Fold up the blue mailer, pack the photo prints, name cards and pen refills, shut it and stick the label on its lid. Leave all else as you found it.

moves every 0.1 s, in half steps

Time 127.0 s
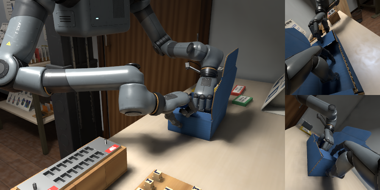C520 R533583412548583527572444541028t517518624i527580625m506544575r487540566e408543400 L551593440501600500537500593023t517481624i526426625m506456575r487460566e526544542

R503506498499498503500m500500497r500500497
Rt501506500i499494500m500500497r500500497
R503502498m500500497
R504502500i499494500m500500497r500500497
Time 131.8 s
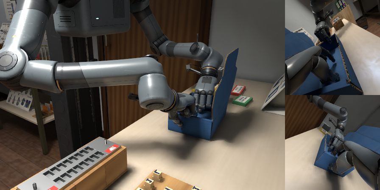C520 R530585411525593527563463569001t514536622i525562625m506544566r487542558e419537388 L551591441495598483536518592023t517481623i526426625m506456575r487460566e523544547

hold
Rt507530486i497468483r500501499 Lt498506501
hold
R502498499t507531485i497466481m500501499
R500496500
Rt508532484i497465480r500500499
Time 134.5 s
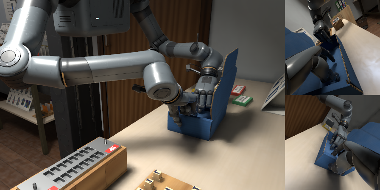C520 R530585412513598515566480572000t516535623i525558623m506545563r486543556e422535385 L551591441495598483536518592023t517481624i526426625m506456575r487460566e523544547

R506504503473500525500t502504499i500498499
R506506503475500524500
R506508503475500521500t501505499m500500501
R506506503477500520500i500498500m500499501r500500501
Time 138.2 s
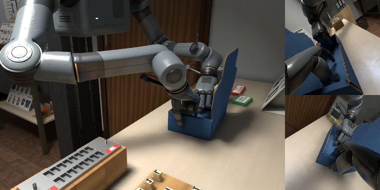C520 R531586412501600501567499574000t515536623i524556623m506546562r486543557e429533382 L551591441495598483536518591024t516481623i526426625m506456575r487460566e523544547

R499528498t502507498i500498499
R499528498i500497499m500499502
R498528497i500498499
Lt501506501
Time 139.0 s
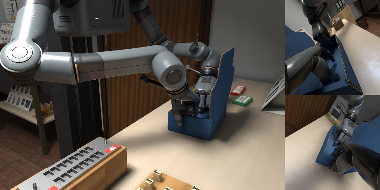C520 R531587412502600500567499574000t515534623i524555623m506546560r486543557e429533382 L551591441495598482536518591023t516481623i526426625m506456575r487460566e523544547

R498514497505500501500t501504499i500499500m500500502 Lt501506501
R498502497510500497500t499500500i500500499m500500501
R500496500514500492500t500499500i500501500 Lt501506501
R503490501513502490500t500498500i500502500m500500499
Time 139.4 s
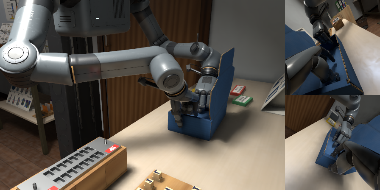C520 R531586412506600507567491574003t514532624i524556623m506546561r486543557e427533383 L551591441495598483536518592023t518481624i526426625m506456575r487460566e523544547

R505480501511502491500t501499500i500503501
R505470501509500495500t501498499i500504500m500499500 L498516504499502503500
R508444502503506498500t502492499i501510501m500499505r500498504 L500482507507502500500
R506422499500514500500t502487499i501514501m500498509r500499505 L502442508514502496500
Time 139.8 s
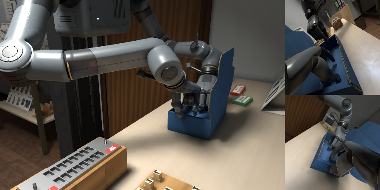C520 R533576413510599511569485571013t516525623i525564624m506545564r487541559e424532382 L551589442495599487537514592028t517485624i526426625m506456575r487460566e524544548

R487422489500522500500t501490500i501512501m500500508r500499505 L504408507515502494500t500501500
R465438479500528500500t501495501m500500506r500499506 L501404513517500493500t500496499
R451458471502532499500t500500501m500500505 L505416529511490496500
R447468468502534499500m500499504r500499503 L512434549503482498500e491490537
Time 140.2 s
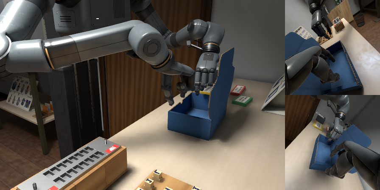C520 R526564409513599509581484557025t517518624i526573625m506544572r487540565e414528380 L553571445499600496535504594025t517483624i526426625m506456575r487460566e530539549

R450472469502534499500m500500503r500500502 L515456563496476500500
R454474471501532497500r500500501 L518472571489472502500
R469484483501520497500 L519478572488470503500
L517478573488470503500
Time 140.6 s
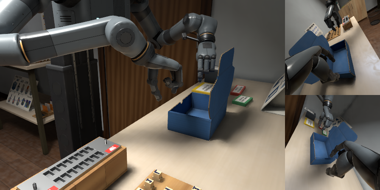C520 R517558403517598507591482538024t517519624i526573625m506544575r487540567e399525384 L557563462500599489512511599024t517482623i526426625m506456575r487460566e521538563

L518480571488470503500
L519482565490472503500
L512488541494482501500
L504496514
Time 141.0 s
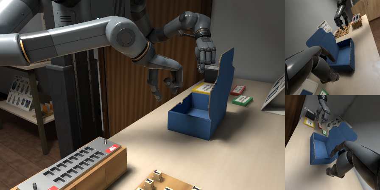C520 R517559403516598507591482538024t517519624i526573625m506544575r487540567e400525383 L560559473501598482495518598024t517482623i526426625m506456575r487460566e509537574

hold
hold
L500502500
hold
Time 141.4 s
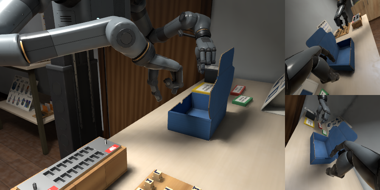C520 R517559403516598507591482538024t517519624i526573625m506544575r487540567e400525384 L560559473501598482496518598024t517482623i526426625m506456575r487460566e508537574

R498500501
R497502502 L500500500
hold
hold
hold
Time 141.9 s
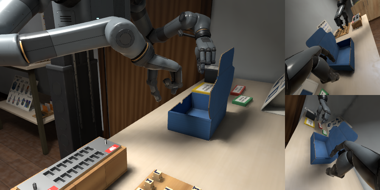C520 R517559403516598507591482538024t517519624i526573625m506544575r487540567e399525384 L560559473501598482496518598024t517482623i526426625m506456575r487460566e508537574

R500496500 L500496500
R500484500e502486499 L500486500e497490495
R500470500e501470502 L500470500e497472495
R500456500e500458500 L500456500e499458498
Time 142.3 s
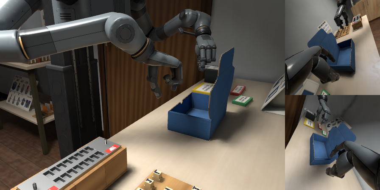C520 R517555403516598507591482538024t517519624i526573625m506544575r487540567e399522384 L560556473501598482496518598024t517482623i526426625m506456575r487460566e508534573

R500448500e501454497 L498446501e504456500
R500448500e502456496 L500448500e504458500
R500458500e500460500 L500458500e502460499
R500462500e501460502 L500462500e500460500
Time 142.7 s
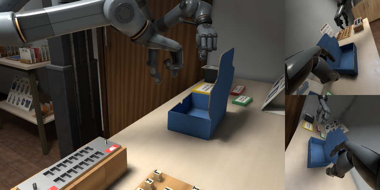C520 R517545403516598507591482538024t517519624i526573625m506544575r487540567e399512383 L560545473501598482496518598024t517482623i526426625m506456575r487460566e509525573

R500462500e500460500 L500462500e500460500
R500462500e500460500 L500462500e500460500
R500460500e500460500 L500460500e500460500
R500466500e499462503 L500466500e497460499
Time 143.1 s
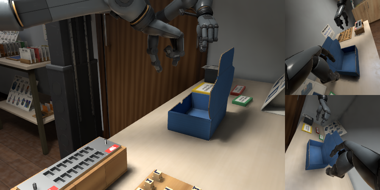C520 R517537403516598507591482538024t517519624i526573625m506544575r487540567e399503383 L560538473501598482496518598024t517482623i526426625m506456575r487460566e509516573

R500480500e499470505 L500480500e495468499
hold
hold
hold
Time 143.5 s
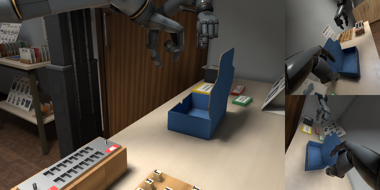C520 R517534403516598507591482538024t517519624i526573625m506544575r487540567e399500384 L560534473501598482496518598024t517482623i526426625m506456575r487460566e508512573

hold
hold
Lt504497501i500496500m500500501
Lt527485499i502477499m500500515r500501507
Lt548464487i504456491m500471544r500491533
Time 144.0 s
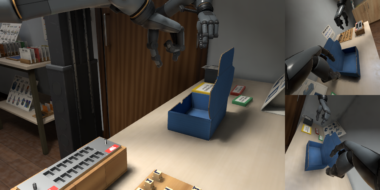C520 R517534403516598507591482538024t517519624i526573625m506544575r487540567e399500384 L560534473501598482496518598024t526478624i527418625m506457579r487460568e508512573

Lt547445469i505448480m500419542r497450552
Lt520437457i505457475m500400511r492407529
Lt494450464m500427485r492408494
Lt484471480i501489490r495446476
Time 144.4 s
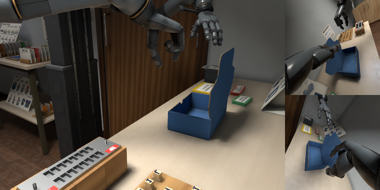C520 R517534403516598507591482538024t517519624i526573625m506544575r487540567e399500384 L560534473501598482496518598035t575417587i533364603m506368618r482389619e508512573

Lt490489493i500496495m500490491
Lt493495498m500493493r499495495
Lm500495495
L497502499502496503500i500501500
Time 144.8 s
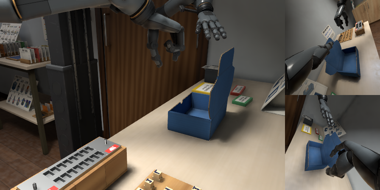C520 R517534403516598507591482538024t517519624i526573625m506544575r487540567e399500384 L560534473501598482496518598028t559398575i533359599m506347602r478355597e508512573

L492506498503492510500t499499499
L487508494504488514500i500497496
L483510491505480520500e488518484
L479512487506474527500t499500500e484522477
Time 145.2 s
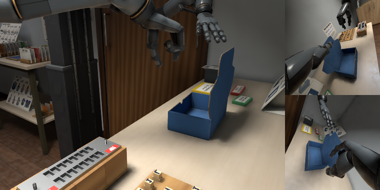C520 R517534403516598507591482538024t517519624i526573625m506544575r487540567e399500384 L557536472492599485484514598026t559397574i533361601m506347601r478356597e507514571

L475514484506470531500e483522475
L471514482508464534500e482524473
L468514477509458536500i500501500e479526468
L466512473511454540500i500497496e479526464
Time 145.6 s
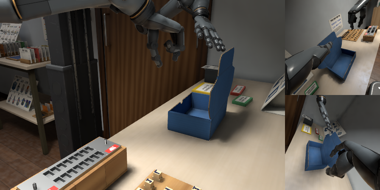C520 R517534403516598507591482538024t517519624i526573625m506544575r487540567e399500384 L551539468471595485457501590026t558397574i533361601m506347601r478356597e503519565

L466508469511450542500e477526460
L467506466511444542500
L467502463511442542500
L469498462510440541500
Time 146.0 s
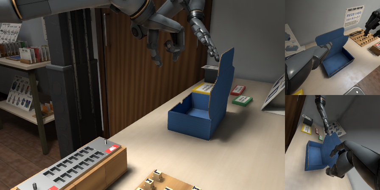C520 R517534403516598507591482538024t517519624i526573625m506544575r487540567e399500384 L542540460450583476428475565027t558397574i533360600m506347601r478356597e497525556

L472494463511436540500i500501500
L475490464510436538500i500497496e474516450
L476486463507436535500e476512454
L481486467507438533500e476510454
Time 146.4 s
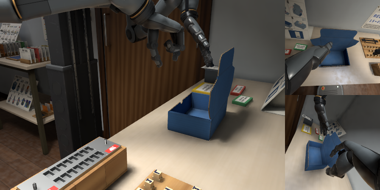C520 R517534403516598507591482538024t517519624i526573625m506544575r487540567e399500384 L537538453443571458418452530026t558397574i533361601m506347601r478356597e491528545

L483484471506440531500e476508454
L485482474504444528500i500501500e478506457
L488482479504448523500i500497496e480504461
L491482484505454520500e483502466
